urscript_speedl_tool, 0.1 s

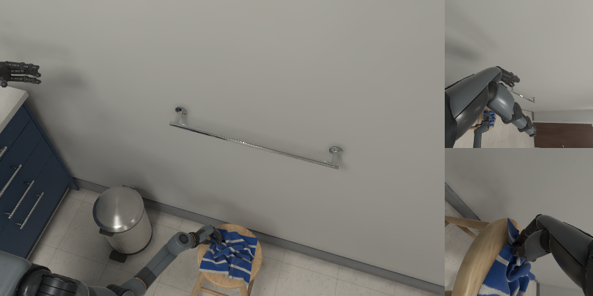R -10 1696 609, 55 81 -19, 43 -8 90, 0, tips 16 38 124, 24 51 125, 6 50 126, -13 48 121. L -576 862 802, 92 -7 -39, -38 -42 -82, 96, tips 17 13 122, 29 -106 124, 6 -107 125, -18 -107 121. Camera 2179, 1 84 55, 100 -1 0

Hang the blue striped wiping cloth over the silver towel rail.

speedl(in_tool([-0.095, 0.017, -0.150, 0.00, 0.00, 0.00]), a=5) # right
rq_move(255) # right
set_thumb([0.000, 0.000, 0.000]) # right
set_index([0.000, 0.000, 0.000]) # right
set_middle([0.000, 0.000, 0.000]) # right
set_ring([0.000, 0.000, 0.000]) # right
speedl(in_tool([0.000, 0.000, 0.000, 0.00, 0.00, 0.00]), a=5) # left
rq_move(0) # left
set_thumb([0.000, 0.000, 0.000]) # left
set_index([0.000, 0.000, 0.000]) # left
set_middle([0.000, 0.000, 0.000]) # left
set_ring([0.000, 0.000, 0.000]) # left
